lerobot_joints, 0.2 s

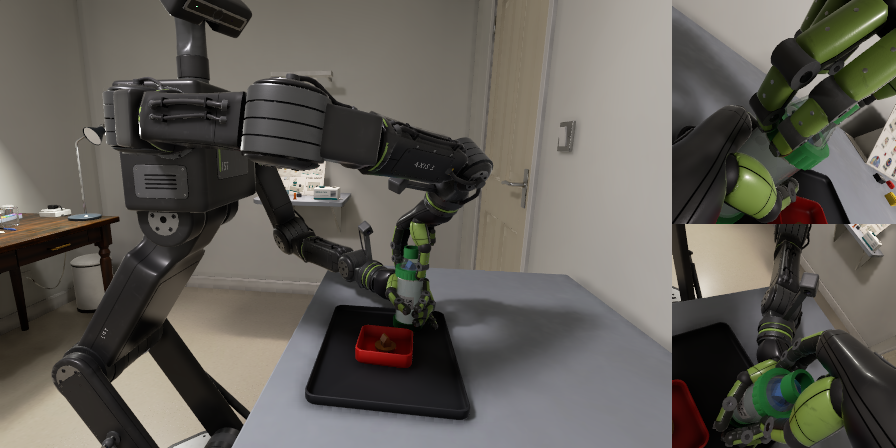R joints 87 32 -98 75 128 -74 -83, 481 -105 123, -2 0 -100, -47 88 1, 48, tips 16 15 124, 23 78 125, 6 78 125, -10 42 56, -22 41 51. L joints 20 7 -50 83 16 -8 88, 490 -149 62, 10 -98 -15, -99 -10 0, 2, tips 12 -30 122, 17 -49 123, 4 -46 121, -13 -48 122, -28 -85 110. Torso joints 445. Base. Camera 434 -788 345, -13 97 -20, 99 14 0
{"right_j1.pos": 87.2, "right_j2.pos": 32.0, "right_j3.pos": -97.7, "right_j4.pos": 74.6, "right_j5.pos": 127.9, "right_j6.pos": -74.2, "right_j7.pos": -83.4, "right_grip.pos": 50, "right_thumb_x.pos": 16.2, "right_thumb_y.pos": 15.2, "right_thumb_z.pos": 124.3, "right_index_x.pos": 23.5, "right_index_y.pos": 78.3, "right_index_z.pos": 125.5, "right_middle_x.pos": 5.5, "right_middle_y.pos": 78.1, "right_middle_z.pos": 125.1, "right_ring_x.pos": -10.1, "right_ring_y.pos": 42.5, "right_ring_z.pos": 56.1, "right_little_x.pos": -21.7, "right_little_y.pos": 41.5, "right_little_z.pos": 50.8, "left_j1.pos": 20.1, "left_j2.pos": 7.4, "left_j3.pos": -49.6, "left_j4.pos": 83.4, "left_j5.pos": 16.4, "left_j6.pos": -8.1, "left_j7.pos": 88.1, "left_grip.pos": 2, "left_thumb_x.pos": 12.2, "left_thumb_y.pos": -30.4, "left_thumb_z.pos": 121.5, "left_index_x.pos": 17.5, "left_index_y.pos": -48.6, "left_index_z.pos": 123.0, "left_middle_x.pos": 4.4, "left_middle_y.pos": -46.1, "left_middle_z.pos": 121.4, "left_ring_x.pos": -12.8, "left_ring_y.pos": -48.2, "left_ring_z.pos": 122.2, "left_little_x.pos": -27.5, "left_little_y.pos": -84.7, "left_little_z.pos": 109.6, "t1.pos": 445.0, "forward.pos": 0.0, "left.pos": 0.0, "turn_left.pos": 0.0}

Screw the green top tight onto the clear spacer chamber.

{"right_j1.pos": 89.6, "right_j2.pos": 40.2, "right_j3.pos": -102.0, "right_j4.pos": 88.0, "right_j5.pos": 122.7, "right_j6.pos": -54.0, "right_j7.pos": -57.8, "right_grip.pos": 34, "right_thumb_x.pos": 19.1, "right_thumb_y.pos": 49.9, "right_thumb_z.pos": 114.3, "right_index_x.pos": 22.1, "right_index_y.pos": 59.5, "right_index_z.pos": 122.1, "right_middle_x.pos": 5.7, "right_middle_y.pos": 60.6, "right_middle_z.pos": 120.1, "right_ring_x.pos": -10.4, "right_ring_y.pos": 42.0, "right_ring_z.pos": 55.9, "right_little_x.pos": -21.3, "right_little_y.pos": 41.5, "right_little_z.pos": 50.7, "left_j1.pos": 19.9, "left_j2.pos": 7.2, "left_j3.pos": -49.4, "left_j4.pos": 83.1, "left_j5.pos": 16.3, "left_j6.pos": -7.9, "left_j7.pos": 88.1, "left_grip.pos": 0, "left_thumb_x.pos": 12.4, "left_thumb_y.pos": -39.4, "left_thumb_z.pos": 120.0, "left_index_x.pos": 20.0, "left_index_y.pos": -35.8, "left_index_z.pos": 117.7, "left_middle_x.pos": 4.4, "left_middle_y.pos": -46.5, "left_middle_z.pos": 121.4, "left_ring_x.pos": -12.7, "left_ring_y.pos": -48.1, "left_ring_z.pos": 122.2, "left_little_x.pos": -27.5, "left_little_y.pos": -85.2, "left_little_z.pos": 109.5, "t1.pos": 445.8, "forward.pos": -0.1, "left.pos": -0.1, "turn_left.pos": 0.0}
